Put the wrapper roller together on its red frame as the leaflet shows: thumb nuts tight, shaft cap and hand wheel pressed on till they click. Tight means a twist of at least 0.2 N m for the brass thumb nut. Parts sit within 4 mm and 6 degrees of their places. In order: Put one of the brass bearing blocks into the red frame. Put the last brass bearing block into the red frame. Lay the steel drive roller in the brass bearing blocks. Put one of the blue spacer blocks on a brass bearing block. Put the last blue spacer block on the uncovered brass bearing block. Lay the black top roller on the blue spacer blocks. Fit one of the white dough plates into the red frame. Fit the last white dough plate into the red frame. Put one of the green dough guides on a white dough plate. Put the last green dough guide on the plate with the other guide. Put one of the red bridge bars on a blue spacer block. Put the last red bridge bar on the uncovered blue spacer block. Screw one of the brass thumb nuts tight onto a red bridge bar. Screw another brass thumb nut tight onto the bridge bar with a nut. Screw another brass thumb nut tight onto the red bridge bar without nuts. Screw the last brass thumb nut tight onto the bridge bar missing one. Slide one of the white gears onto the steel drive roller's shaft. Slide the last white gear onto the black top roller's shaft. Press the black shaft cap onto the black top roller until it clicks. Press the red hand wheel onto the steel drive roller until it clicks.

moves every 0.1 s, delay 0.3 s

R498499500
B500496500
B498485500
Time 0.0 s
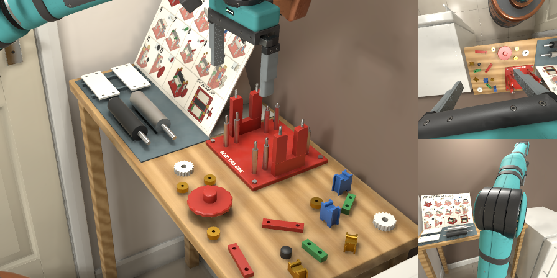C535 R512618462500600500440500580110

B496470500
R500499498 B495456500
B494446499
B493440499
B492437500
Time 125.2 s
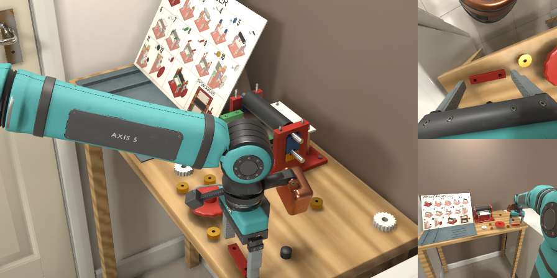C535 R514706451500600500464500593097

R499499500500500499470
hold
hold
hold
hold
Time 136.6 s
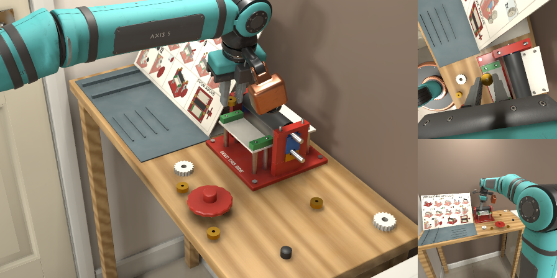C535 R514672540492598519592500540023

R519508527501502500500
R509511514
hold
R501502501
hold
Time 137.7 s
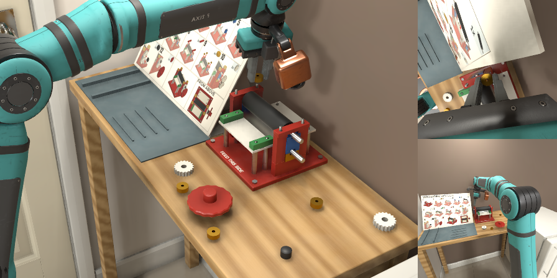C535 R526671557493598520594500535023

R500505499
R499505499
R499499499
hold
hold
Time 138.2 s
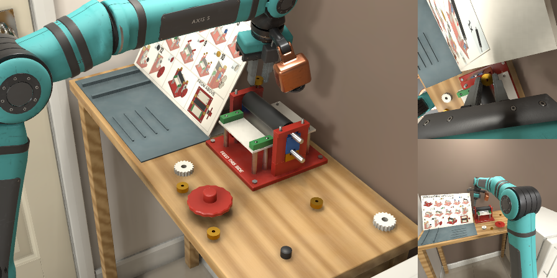C535 R526674557493598520594500535023

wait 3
R500500500
R500501501
R501501501
R501500499
R501500498
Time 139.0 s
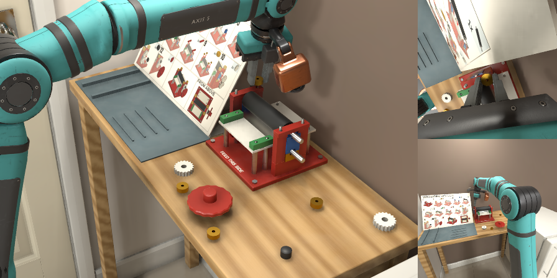C535 R526673557493598520594500535023

R501500497
R500499497
R498499497
R498499498
R497499499
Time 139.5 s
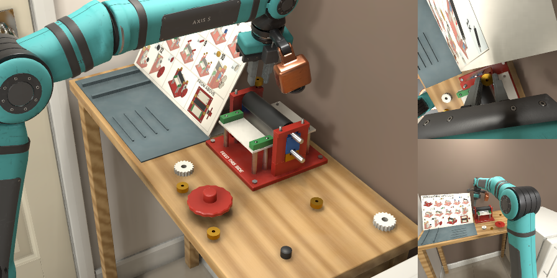C535 R526674557492598520594500535023

R498498500
R499498501
R500498501
R501499501
R501499500
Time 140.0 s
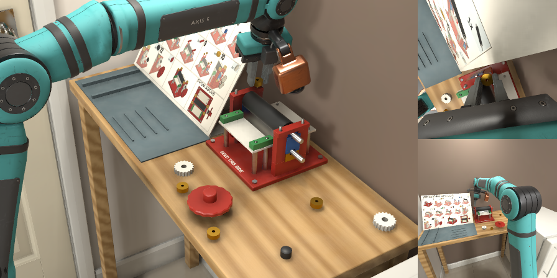C535 R526674557493598520594500535023

R500499498
hold
hold
hold
hold
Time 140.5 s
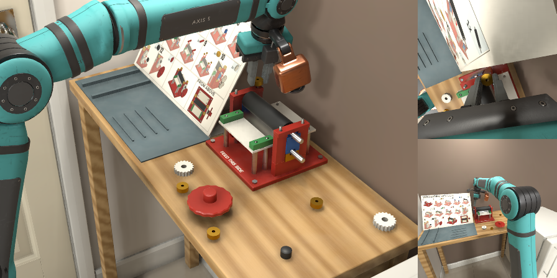C535 R526674557492598520594500535023

R499500499
R499501499
hold
R499500500
hold
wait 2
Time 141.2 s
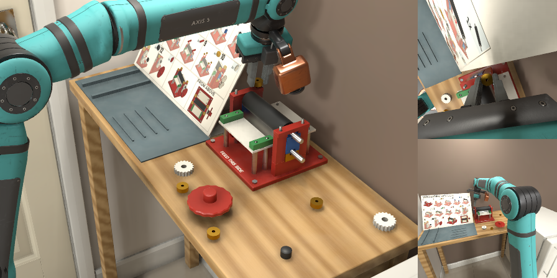C535 R526674557493598520594500535023

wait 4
R499499499500500500510
R499499499500500500503
R500499498
R501499495
R503499492
R505499491
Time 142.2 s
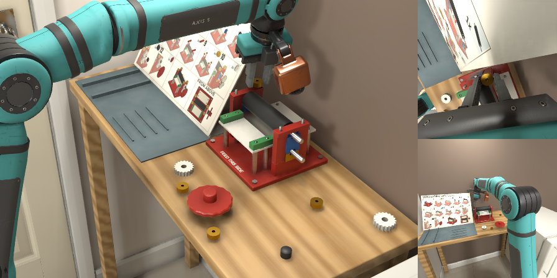C535 R526675557492598520594500535026

R506499495
R500499511
R493499523
R488499524
R488500512500501499500
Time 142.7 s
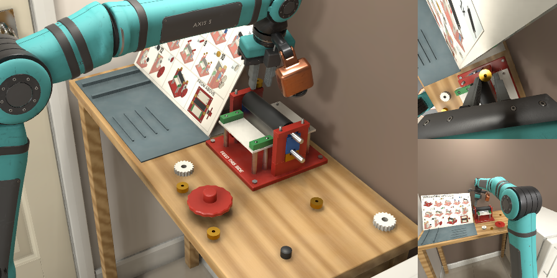C535 R528675555492598520594501535027

R496499489
R504499473
R510498474
R510498488
R502498511
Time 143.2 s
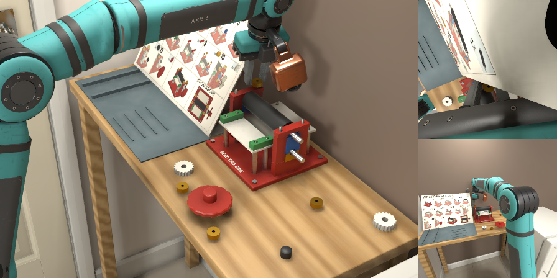C535 R525675559493598519594500535027

R494499527
R488500525
R489500511
R496500488
R504499473
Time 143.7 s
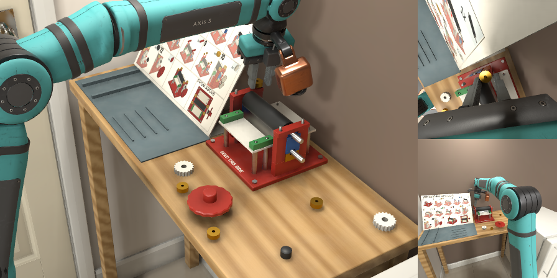C535 R526674558492598519594500535027

R510498475
R510498488
R502498510
R494499526
R488500525
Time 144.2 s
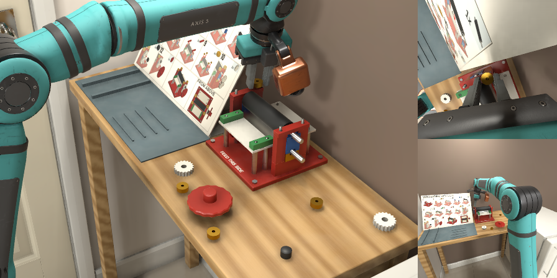C535 R527675554493598520594500534026

R489500512
R496500489
R504498473
R510498474
R510498488
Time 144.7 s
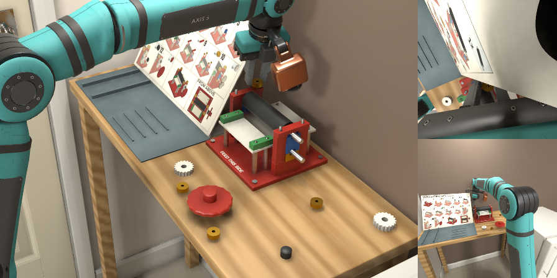C535 R525675560493598519594500535026

R502498510
R495500526
R488500525
R489500512
R496500489
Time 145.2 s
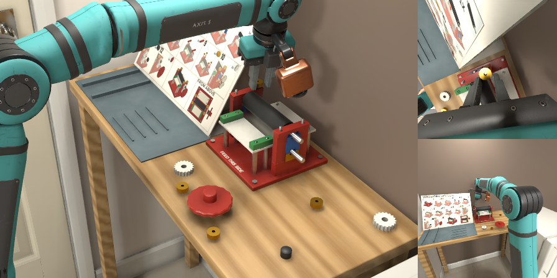C535 R527675556493598519594500535028

R504498473
R510498474
R510498487
R502498510
R494499526
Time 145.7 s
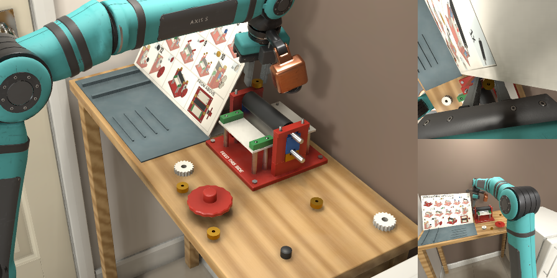C535 R526675556493598519594500535027

R488500525
R489500512
R496500489
R504498473
R510498474
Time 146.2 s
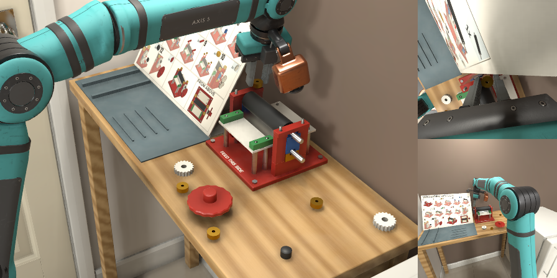C535 R525675560493598519594500535026

R510498487
R502498510
R494499526
R488500525
R489500512
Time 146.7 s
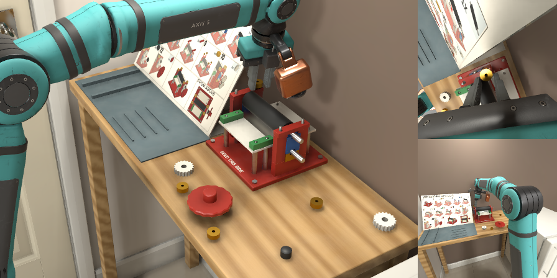C535 R528675554493598520594500534026

R496500488
R504498473
R510498474
R510498487
R503498510
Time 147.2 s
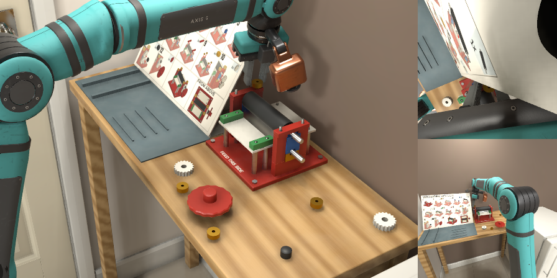C535 R525675559493598519594500535027

R495500527
R488500525
R488500512
R496500488
R504498473
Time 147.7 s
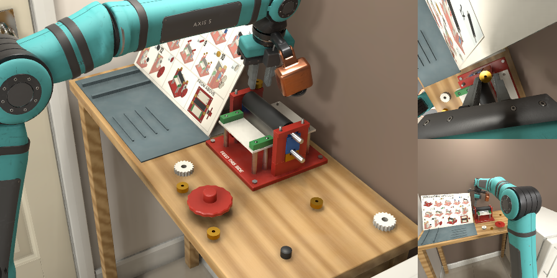C535 R526675558492598519594501535027

R511498474
R510498488
R503498510
R494499527
R488499525
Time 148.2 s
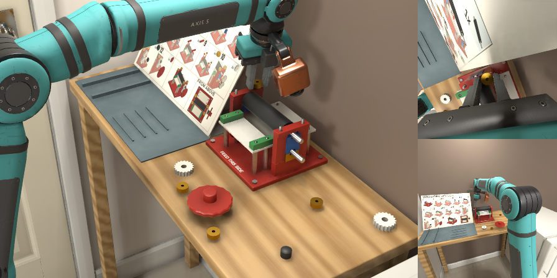C535 R527675554493598520594500535026

R489500512
R496500488
R503499472
R508498473
R506497483
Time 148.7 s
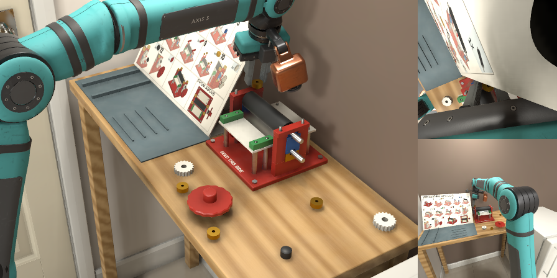C535 R525675560493598519594500535026

R501498499
R497498510
R496499512
hold
hold
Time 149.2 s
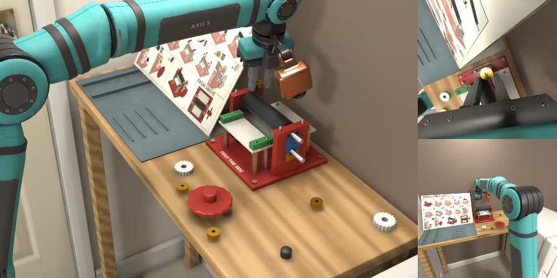C535 R527675554493598520594500534026

hold
R500499500500500500486
hold
hold
hold
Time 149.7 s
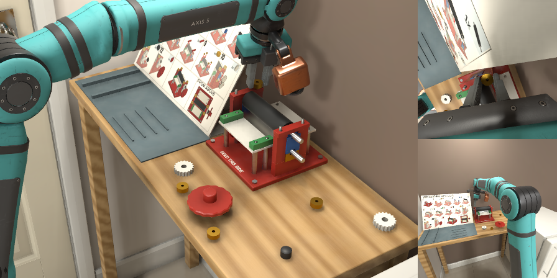C535 R526675557493598519594500534026

hold
R499499499500504500500
R499499499500511500500
R499499499500517500500
R499499500500520500500
R499499500500522500500
R499499500500523500500
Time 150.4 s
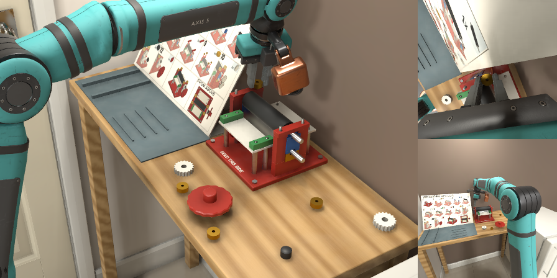C535 R526675557494598520596500529023

R499499500500521500500
R499499500500516500500
R499499500500512500500
R500499500500510500500
R499499499500497500500
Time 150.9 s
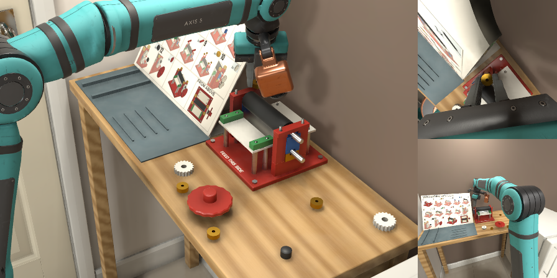C535 R526675557500598520600500501023

hold
hold
hold
hold
R499499500500501500500
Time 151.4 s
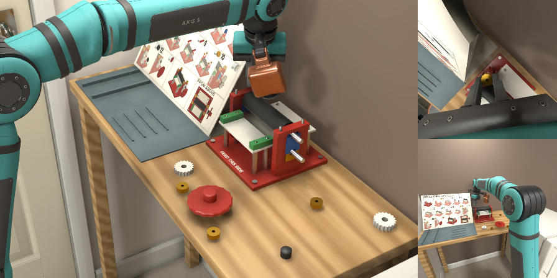C535 R526675557500598520600500497023

R500499500500504499500
hold
hold
hold
hold
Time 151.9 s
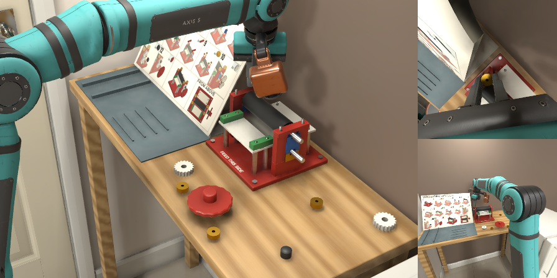C535 R526675557501598520600500496023

R499499499501501500510
hold
hold
R499499499500501500500
hold
hold
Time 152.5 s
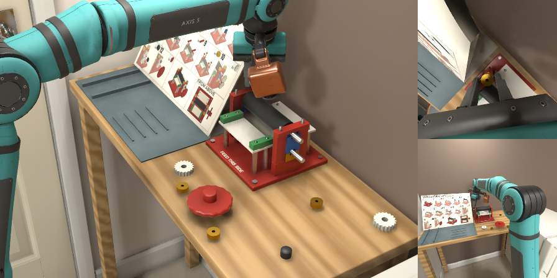C535 R526675557501598521600500495033

hold
R499485500
R499470500
R498451498
R494444493498499500503
R483461478493496500500
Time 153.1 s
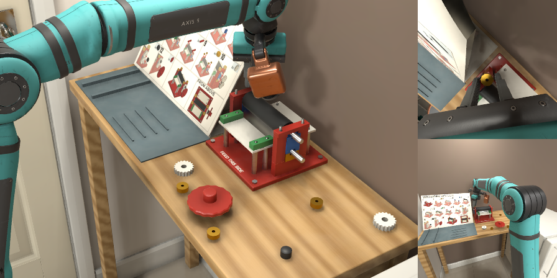C535 R526674557501598521600500494033

R471488463487494500500
R462514452484492500500
R458527447482491500500
R458534446481491500500
R459537445481491500504
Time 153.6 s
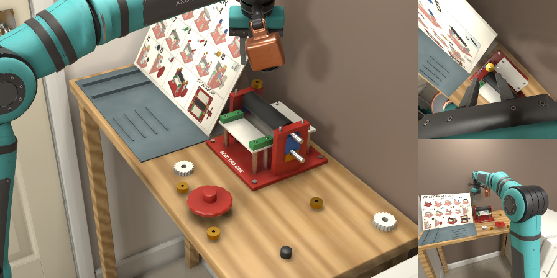C535 R521660550501599513600499498036

R459537445481491499500
R459537445481490498500
R459537445481490498500
R459536445481490497503
R460536445481491497500
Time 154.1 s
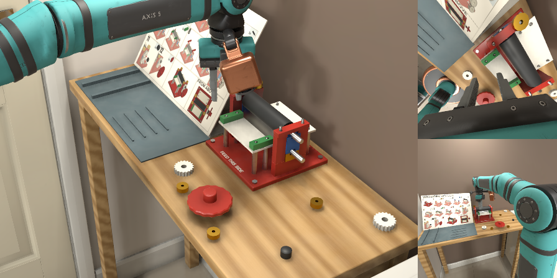C535 R505674529502599489599500510040

R461535447482491496500
R468535458486493497500
R478532470490495498500
R488523484
hold
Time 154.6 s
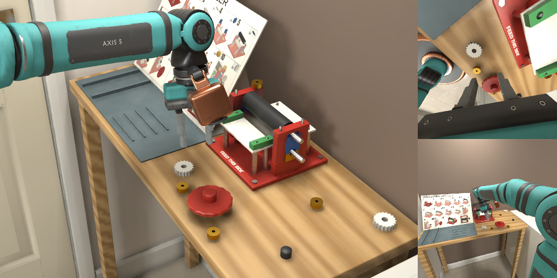C535 R490688508509593465597499523043

R497504497
hold
hold
hold
R499511499
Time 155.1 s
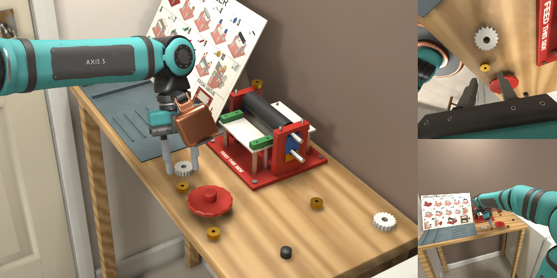C535 R486696502511591459596500526043

R499523498
R499529498
R499526499
R499517499
hold
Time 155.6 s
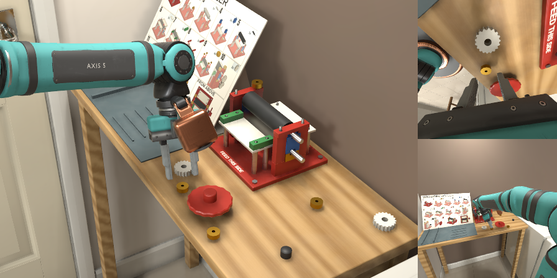C535 R486701502511591459596500526043

hold
hold
R499499500500500500470
hold
hold
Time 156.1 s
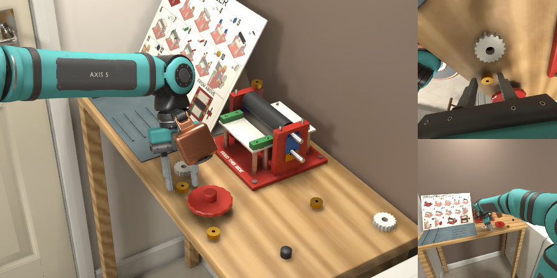C535 R486706502511591459596500526043

hold
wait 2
R500484501500499500500
R503468504500497500500
R510454516500489499500
R519449530500480499500
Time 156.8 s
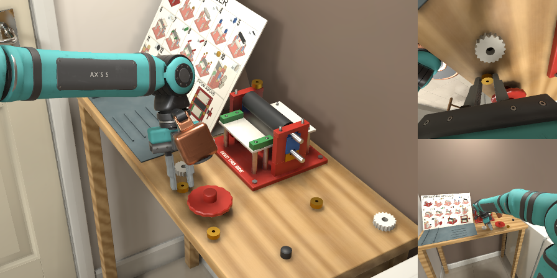C535 R486705502511591459596500527024

R527451544499472500500
R532454552499467500500
R535457556500464500500
R536457558501463499500
R535458559501462499500
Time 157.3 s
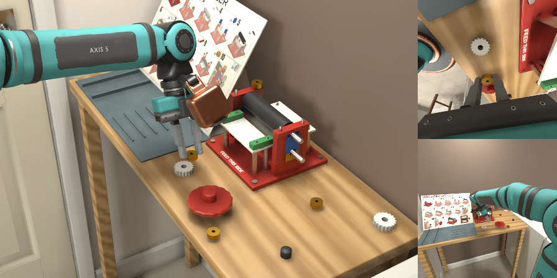C535 R493687514521590463586501551024

R535458560501462499500
R535461560501462500500
R534467558501464500500
R527487546501471500500
R518506530501481499500
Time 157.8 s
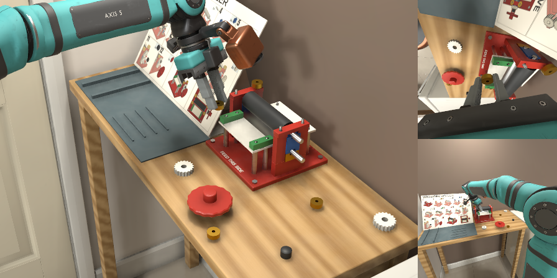C535 R507671537536591478550501586024

R509514515501490499500
hold
hold
hold
hold
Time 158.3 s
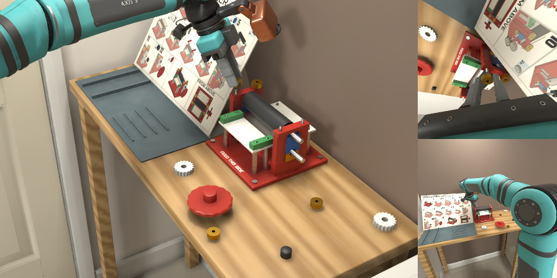C535 R514671550541591489526500597024

hold
R499500499
R499502499
R499504499
R499505499
R500506499
R500506499
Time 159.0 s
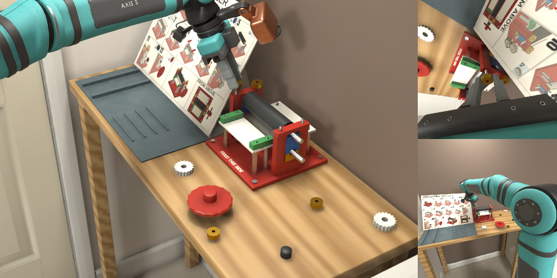C535 R514671550541591489525500597024

R500505499
hold
hold
hold
hold
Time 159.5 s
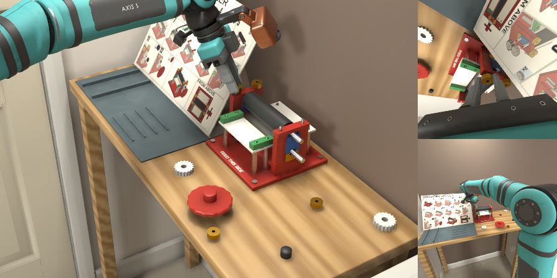C535 R514674550541591489525500597024

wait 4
R499499499500500500510
hold
R500498499
R503498498
R506498498
R510499499500500500492
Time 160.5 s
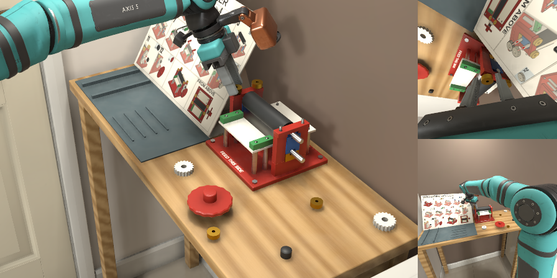C535 R514674550541591489525500597034

R510499501
R497499505
R484499507
R479499504
R484499497
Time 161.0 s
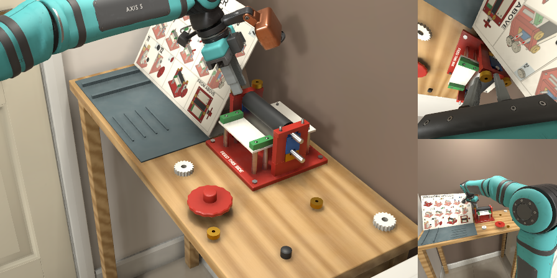C535 R517674550540591488526501597028

R503499491
R519499489
R523499494
R515499502
R496499507
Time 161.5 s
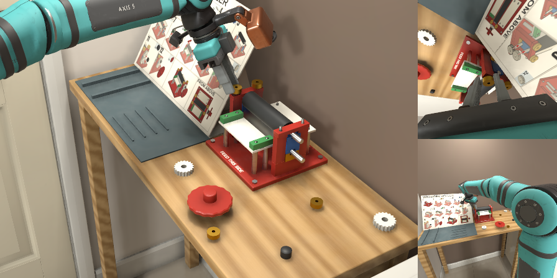C535 R514674550541591489525500597027

R479499509
R475499504
R483498497
R503498492
R520498489
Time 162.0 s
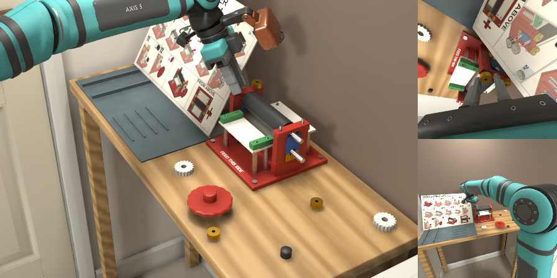C535 R514674550541591488526501597027

R523499494
R515499502500500500500
R495499507
R479499509
R476499504
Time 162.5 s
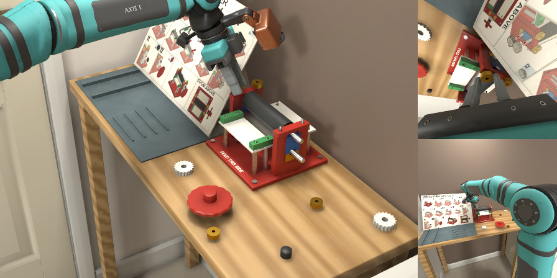C535 R518674549541591489525500597027

R483499497
R503499492
R519498489
R523498494
R515499502
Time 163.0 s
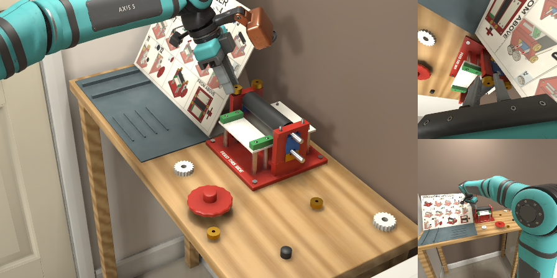C535 R512674550541590489525500597027

R496499507
R479499509
R475499504
R483499497
R503499491
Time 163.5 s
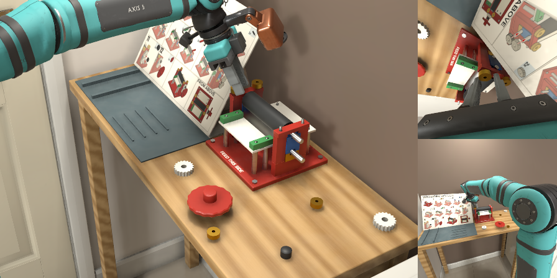C535 R516674550541591489525501597028

R520499488
R523499495
R515499501
R496499507
R479499510
